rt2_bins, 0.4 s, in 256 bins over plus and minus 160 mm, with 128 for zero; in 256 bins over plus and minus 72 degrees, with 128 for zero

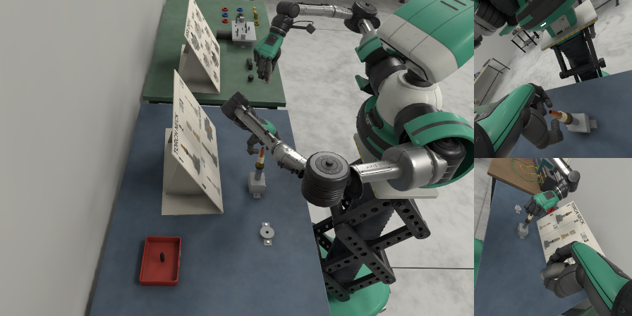R 375 -294 264, 1 1 -100, 58 81 1, 20, tips 16 29 124, 25 64 125, 7 64 125, -10 43 56, -22 42 51. L 402 -7 166, 0 0 -100, 89 45 0, 14, tips 17 -26 107, 17 -68 108, 7 -43 74, -10 -41 64, -21 -39 60. Base. Camera 570 862 973, -8 -72 -69, -100 3 8

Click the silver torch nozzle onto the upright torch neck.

0 128 128 128 128 128 128 243 128 128 128 128 128 128 128 128 128 128 128 128 128 128 128 128 128 138 128 127 134 217 128 128 128 128 128 128 128 128 128 128 129 129 128 128 128 128 128 128
